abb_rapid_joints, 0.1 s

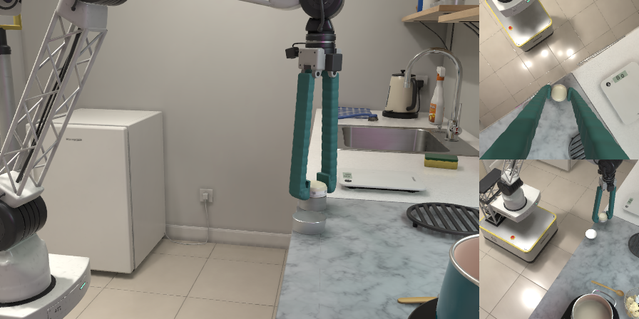R joints 4 24 78 0 79 37, 896 -55 55, 0 0 -100, 65 76 0, 60. Torso joints 169. Camera 913 -1104 374, -17 95 -24, 98 18 1
MoveAbsJ [3.7,23.5,77.8,-0.1,78.6,37.1], vmax, fine, tool0;
g_MoveTo 60.4;
Set_torso [169.2];

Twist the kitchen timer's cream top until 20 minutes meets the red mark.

MoveAbsJ [3.7,23.6,78.4,-0.1,77.9,38.6], vmax, fine, tool0;
g_MoveTo 51.0;
